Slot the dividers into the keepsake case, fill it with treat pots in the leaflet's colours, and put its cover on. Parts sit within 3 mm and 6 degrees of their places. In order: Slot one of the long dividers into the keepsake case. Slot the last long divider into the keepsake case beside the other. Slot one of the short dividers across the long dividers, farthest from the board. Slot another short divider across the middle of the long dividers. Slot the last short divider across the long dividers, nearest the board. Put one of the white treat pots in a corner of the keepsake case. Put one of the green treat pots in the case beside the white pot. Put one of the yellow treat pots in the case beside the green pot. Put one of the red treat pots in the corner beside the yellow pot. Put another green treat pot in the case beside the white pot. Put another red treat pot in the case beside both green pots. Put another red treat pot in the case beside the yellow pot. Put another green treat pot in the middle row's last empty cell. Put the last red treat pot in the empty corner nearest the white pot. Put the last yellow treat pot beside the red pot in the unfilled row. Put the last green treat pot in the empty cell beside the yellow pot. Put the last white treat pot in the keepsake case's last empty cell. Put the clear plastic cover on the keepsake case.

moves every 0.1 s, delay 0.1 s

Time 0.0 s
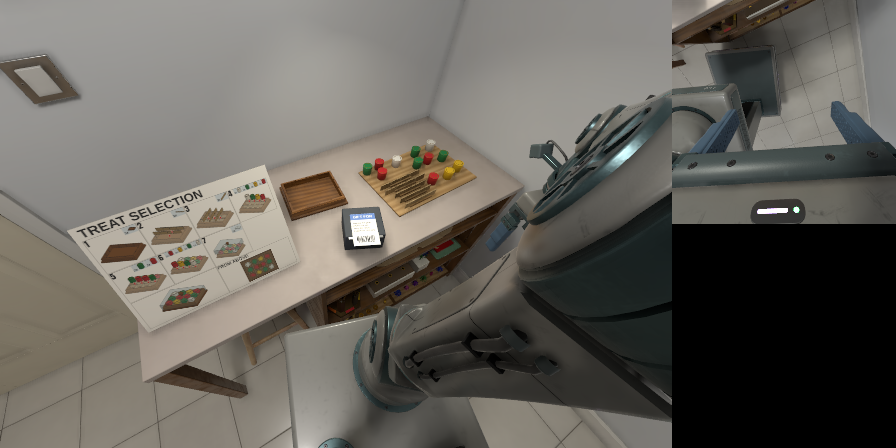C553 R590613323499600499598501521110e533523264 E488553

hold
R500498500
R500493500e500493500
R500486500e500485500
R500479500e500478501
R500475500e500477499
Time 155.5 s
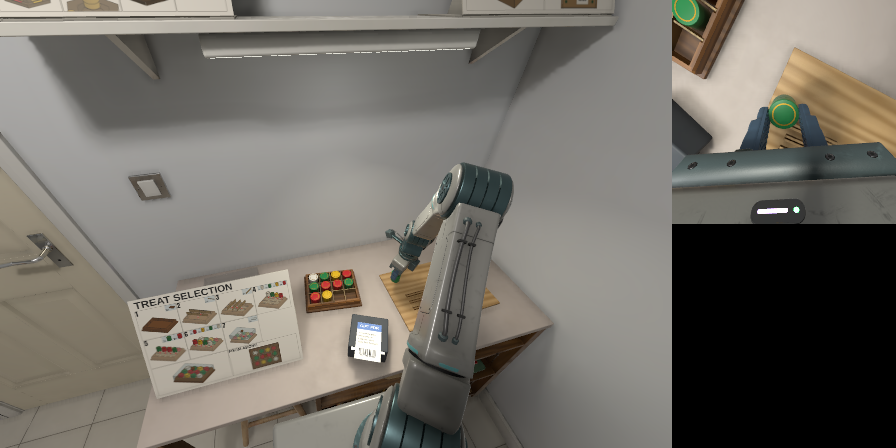C540 R553693406487598512567500574034e559566346 E486540

R441500488500496501500
R440500488500496500500
R440500487500496500500
R440500488500496500500
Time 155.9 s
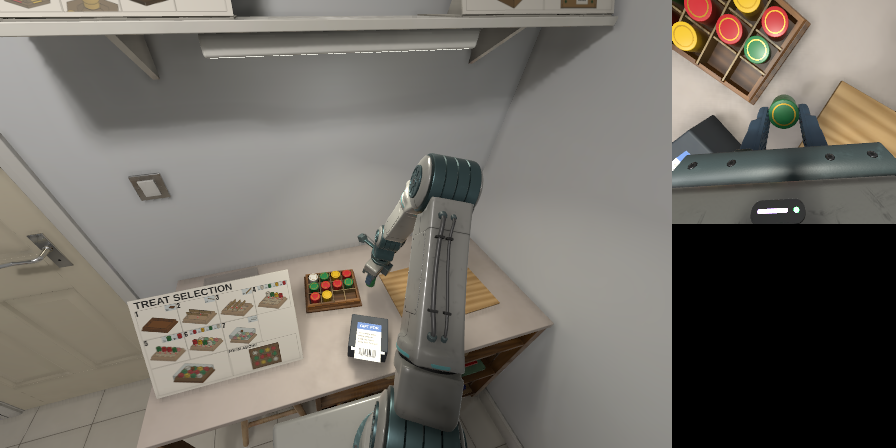C540 R529693401487598511564500577034e545562347 E486540

R444501489500496500500
R451503490
R463506492500498500500
R477508494
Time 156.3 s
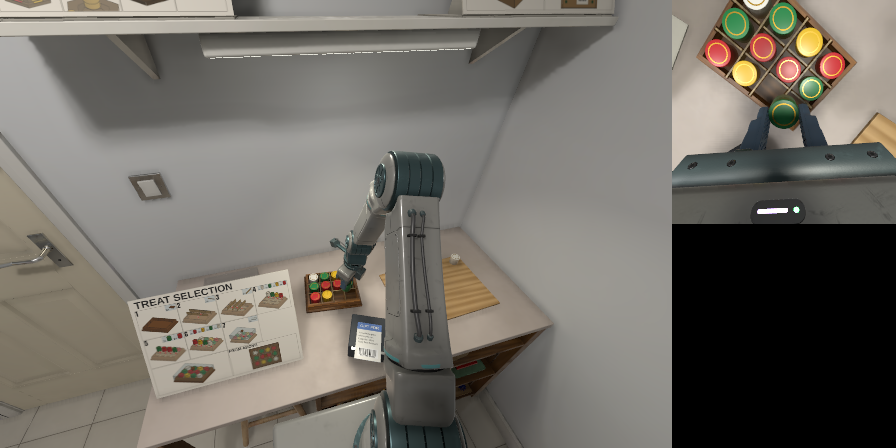C540 R506694396486598511560500580034e528560348 E486540

R488507497
hold
hold
hold
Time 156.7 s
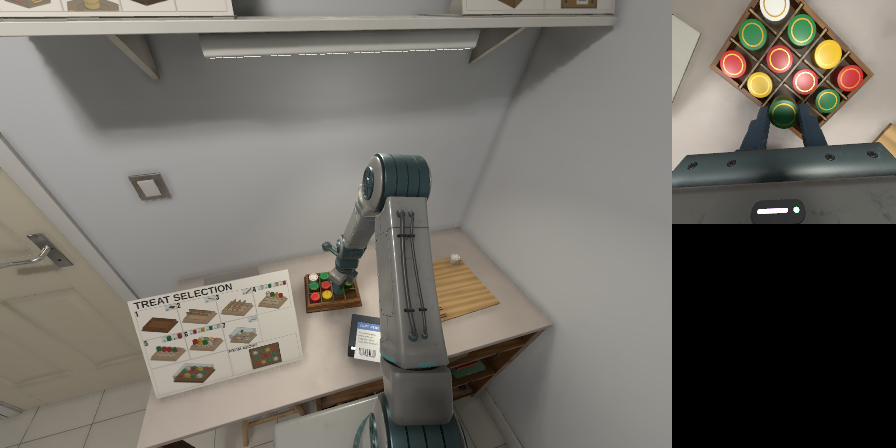C540 R503696396486598511560500580034e526561349 E486540

R500505500
R500511500499500500500
R500516500
R500517501
R500517500
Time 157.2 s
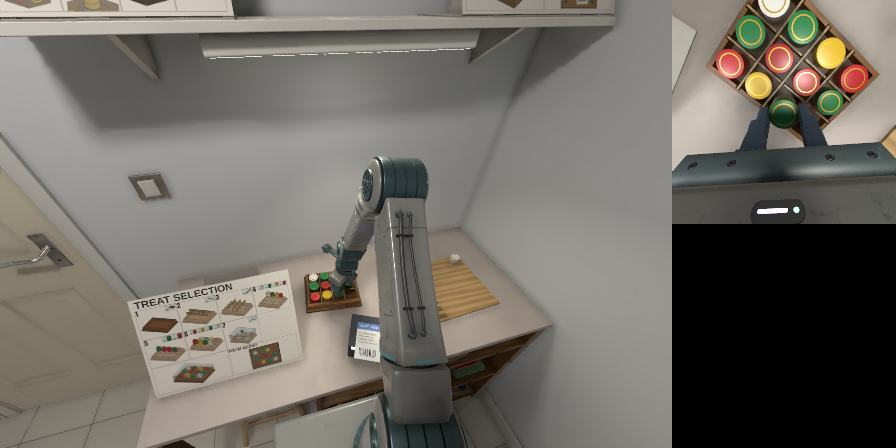C540 R503701396486599510560501580034e526566352 E486540

R500517500
R500514500
R500510500
R500505500
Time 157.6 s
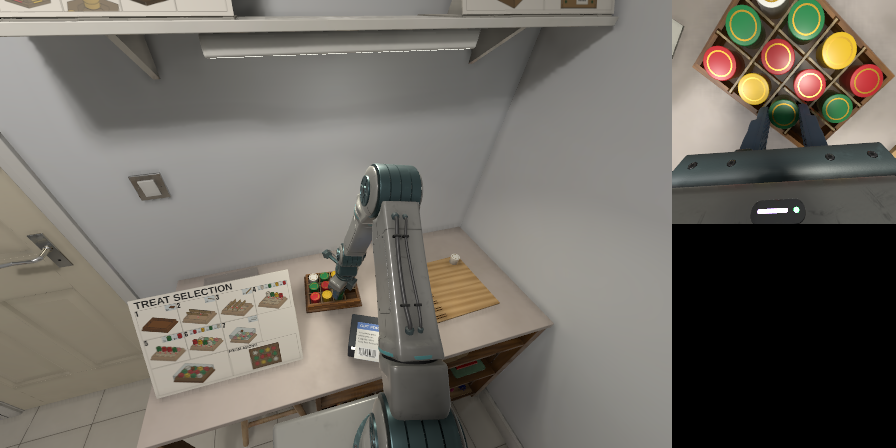C540 R503707396486599510560501580034e525570355 E486540

hold
hold
R500501500500500500516
hold
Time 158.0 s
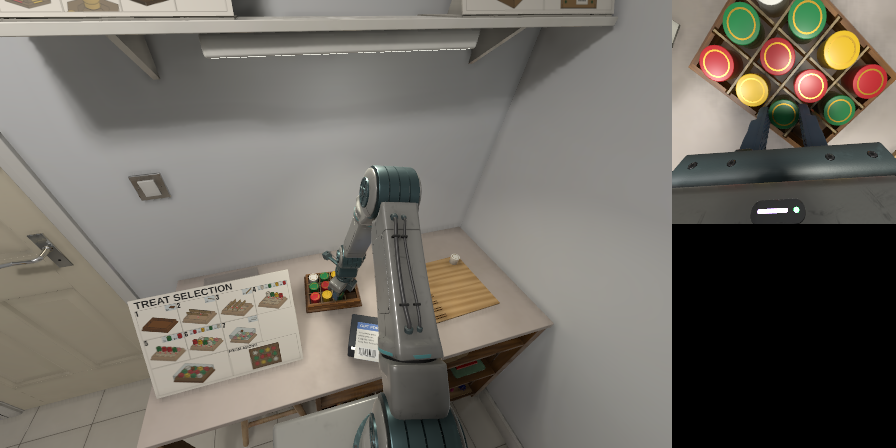C540 R503708396486599510560500580034e525570355 E486540

hold
hold
R500496500
R500489500
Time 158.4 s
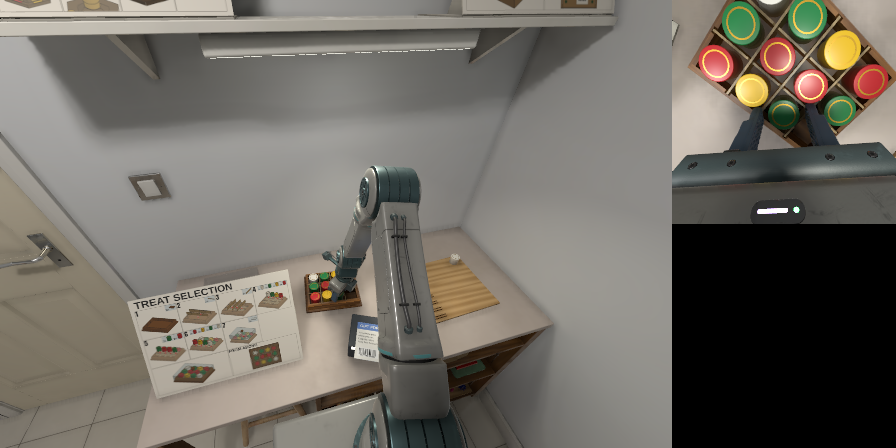C540 R503708396486599510560500580050e525570356 E486540

R504482501
R510478503
R522479508500504500500
R535485514501511501500
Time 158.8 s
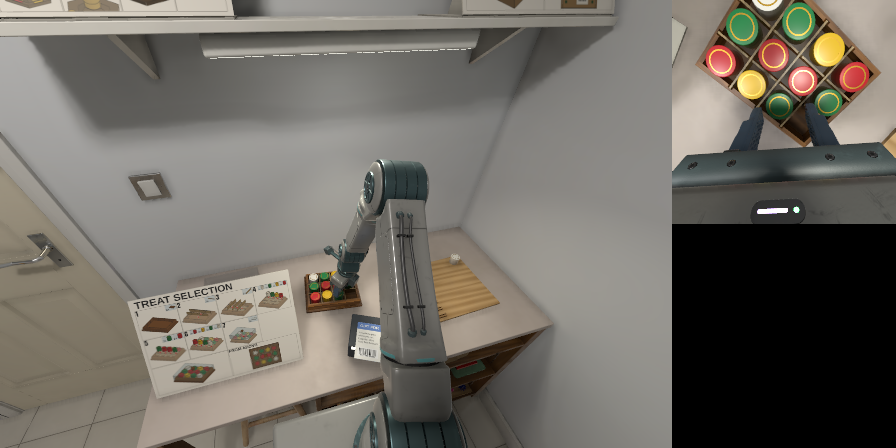C540 R505701397486599510560500580050e527566353 E486540

R545492518502517501500
R550497520503519500500
R550499520503520500500
R550500519502519500500
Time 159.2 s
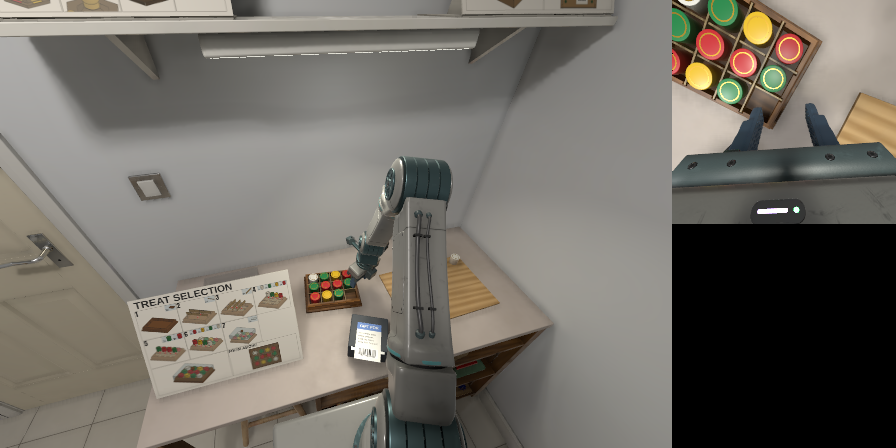C540 R526697405489598517579498562050e538564351 E486540

R550499519502519500500
R550499519502519500500e515506502
R550499520503520500500e514507502
R550499520503520500500e514509503
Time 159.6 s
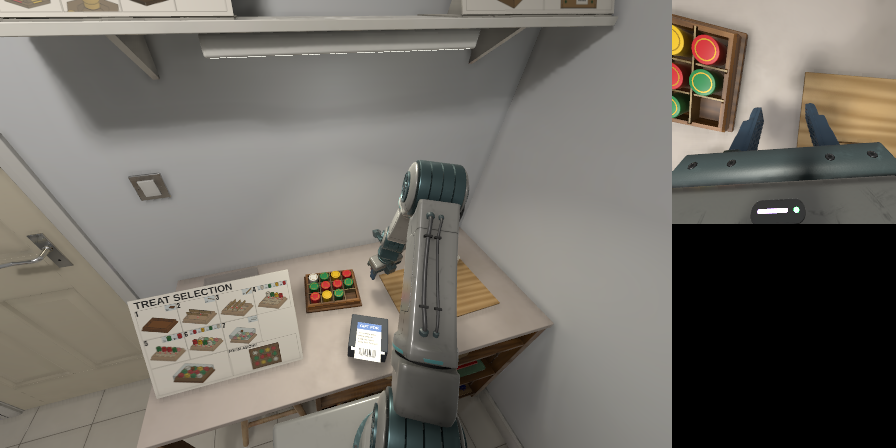C540 R543697412493598521591498542050e543566351 E486540

R551499519503519500500e515510503
R550499518503519500500e513511504
R550499519503519500500
R550500519502519500500
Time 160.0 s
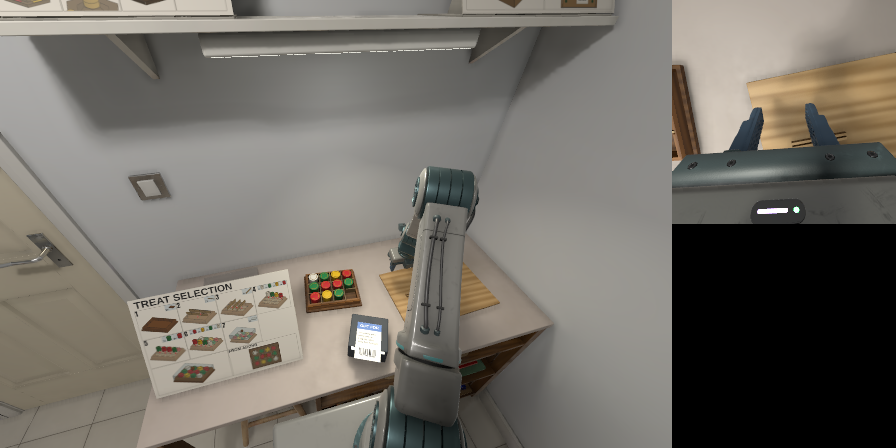C540 R566697420500596526599497512050e550571353 E486540

R551500519502519500500
R550499518503520500500
R550498519503520500500
R550499519503519500500
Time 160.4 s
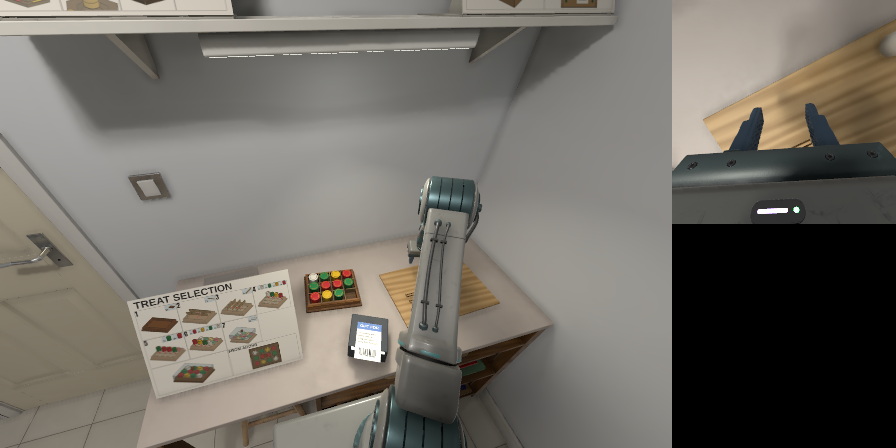C540 R586696428507596528599497485050e554578356 E486540

R550500519503519500500
R551499518503519500500
R551499518503519500500
R550499518503519500500
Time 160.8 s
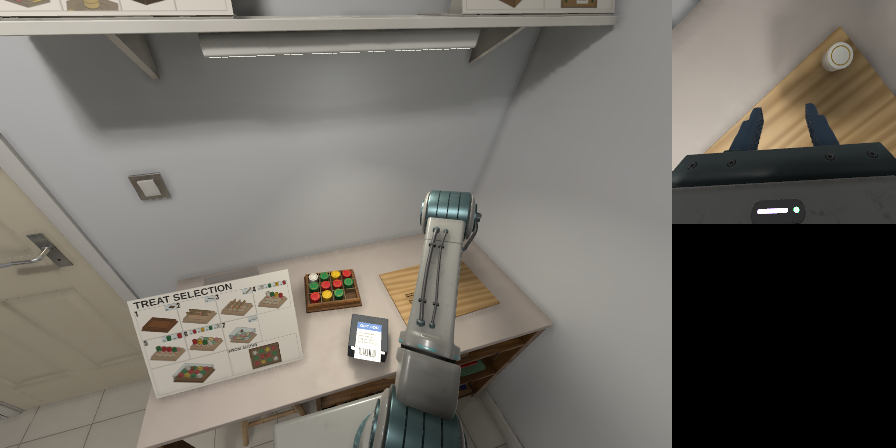C540 R604696434513595529593498462050e558585358 E486540

R547501517502518500500
R542502516502515500500
R533505512502510500500
R521508508
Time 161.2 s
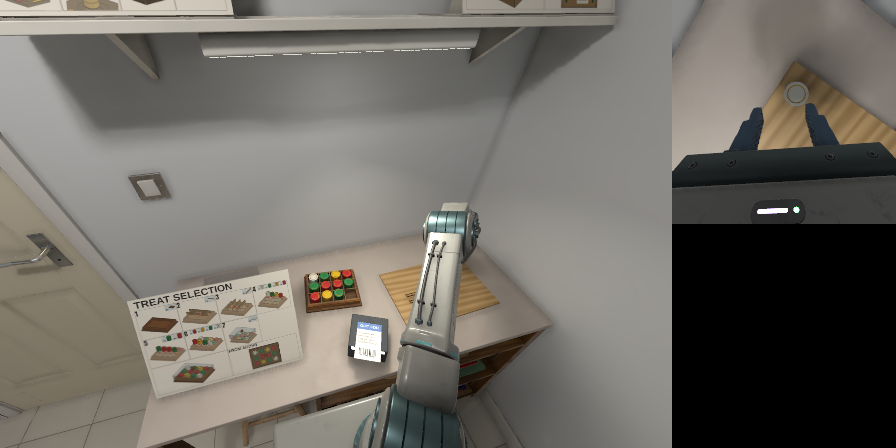C540 R623697441520594527581500441050e565604361 E486540

R510507504
hold
hold
hold
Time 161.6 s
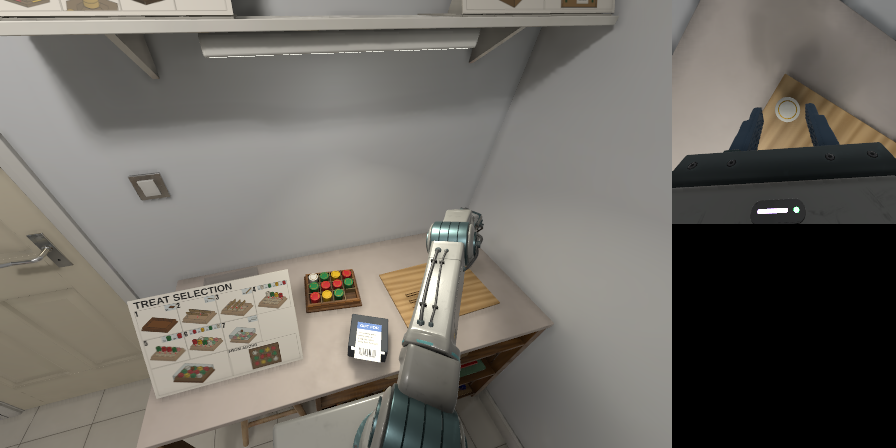C540 R626699442520594527580500440050e567608361 E486540

hold
R501505499
R502511498
R502517498
R501518499
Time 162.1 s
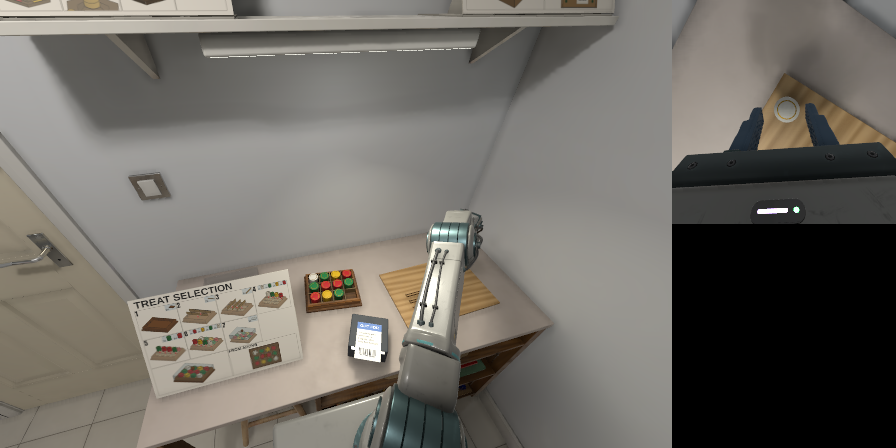C540 R626701442520594527580500440050e568609361 E486540

R500516500
R500512500
R500506500
hold
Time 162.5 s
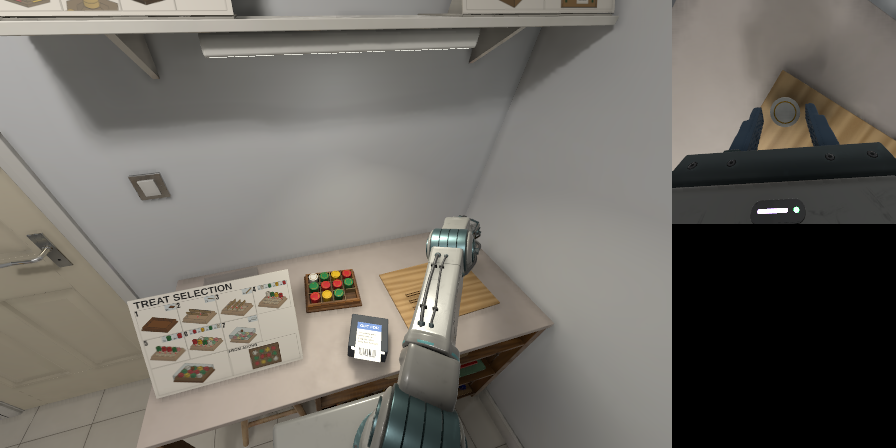C540 R627707442520594527580500440050e568614361 E486540

hold
hold
R500500500500500500460
R500500500500500500460
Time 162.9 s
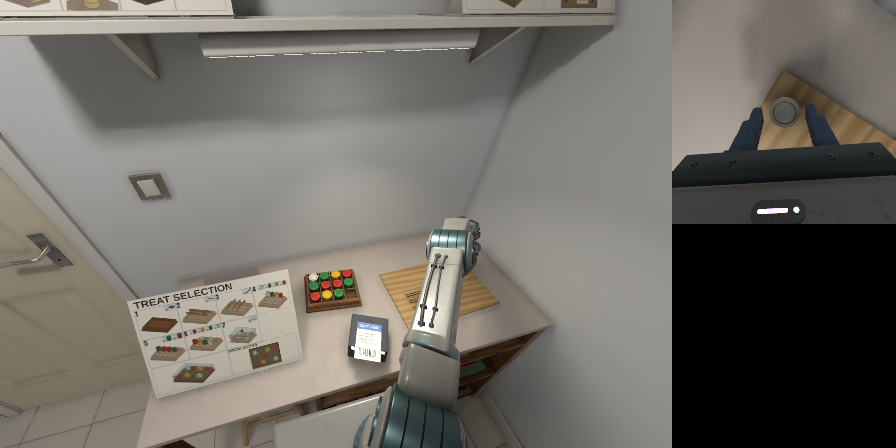C540 R627708442520594528580500440050e568614361 E486540

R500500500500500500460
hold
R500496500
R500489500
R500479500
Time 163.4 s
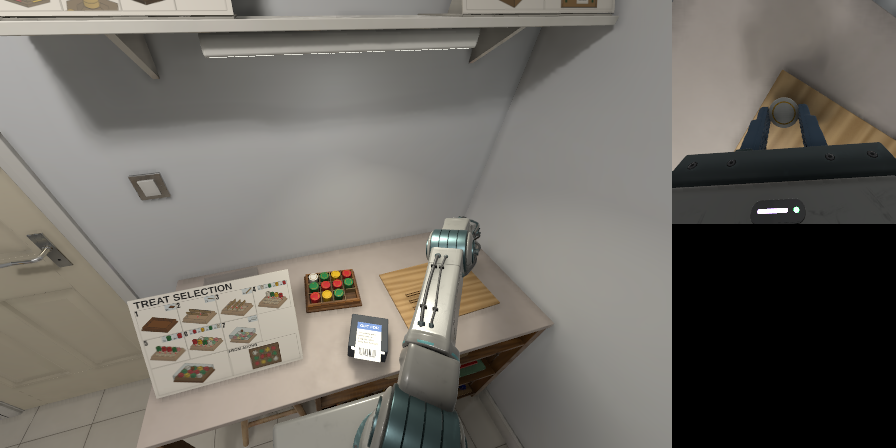C540 R627707442520594527580500440033e568614361 E486540

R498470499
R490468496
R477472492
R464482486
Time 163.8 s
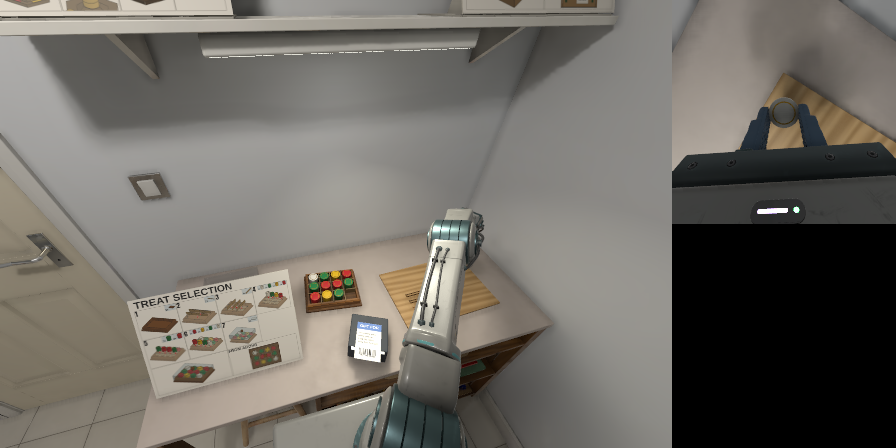C540 R624696441520594528580501440033e564600361 E486540

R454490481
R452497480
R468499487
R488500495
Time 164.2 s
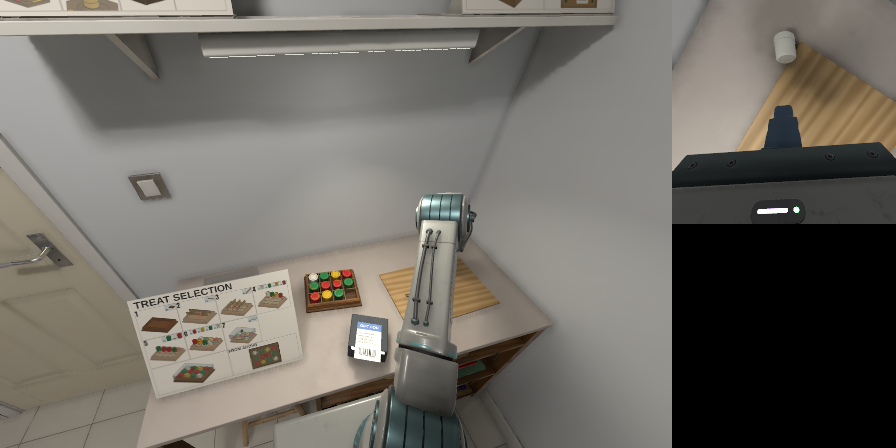C540 R609692435520594528580501440000e555587360 E486540

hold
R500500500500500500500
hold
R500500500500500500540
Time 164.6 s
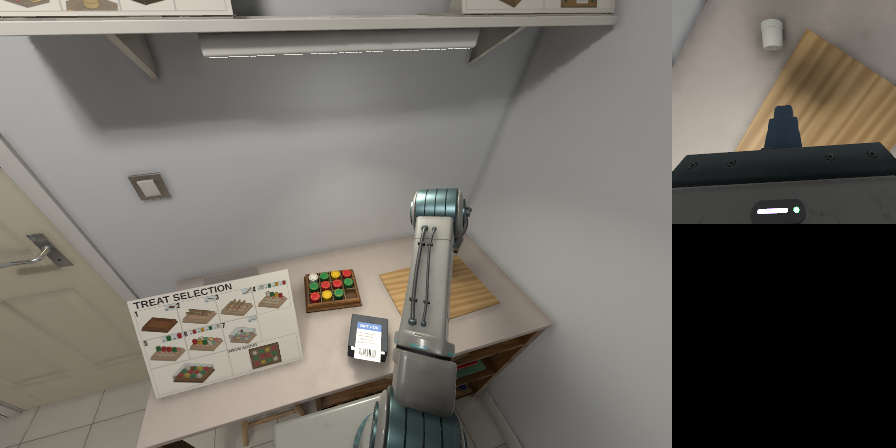C540 R606692434520594528580500440000e553585360 E486540

R504503505502500499540
R507508512505500497540
R512515523509500493520
R518521533512500490500
